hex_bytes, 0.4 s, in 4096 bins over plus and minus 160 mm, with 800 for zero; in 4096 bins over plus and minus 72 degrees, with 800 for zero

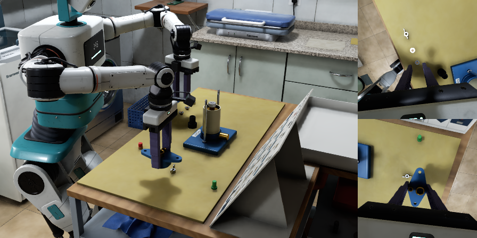R -48 634 1083, 0 100 0, -40 0 -92, 60. L 14 634 1549, 0 100 0, 79 0 -61, 36. Base. Camera 713, 0 42 91, 100 -1 0

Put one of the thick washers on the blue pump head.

8C04775387FE80B5B59CE800800800800800800B82800800800
